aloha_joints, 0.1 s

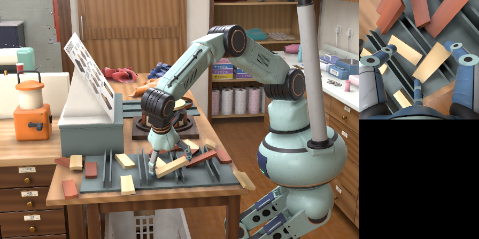R joints -45 46 66 -23 88 -60, 404 319 59, -10 -49 -86, -41 81 -42, 113, tips 0 -60 149, 60 29 148, -61 30 148. Torso joints 180. Base. Camera 413 1728 633, -3 -95 -30, -100 3 0
[-0.779, 0.799, 1.153, -0.409, 1.527, -1.054, 0.80, 0.000, -0.060, 0.149, 0.060, 0.029, 0.148, -0.061, 0.030, 0.148, 0.180, 0.000, 0.000, 0.000]

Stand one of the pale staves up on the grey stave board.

[-0.780, 0.799, 1.152, -0.409, 1.528, -1.054, 0.74, 0.000, -0.066, 0.149, 0.054, 0.030, 0.149, -0.054, 0.030, 0.149, 0.180, 0.000, 0.000, 0.000]
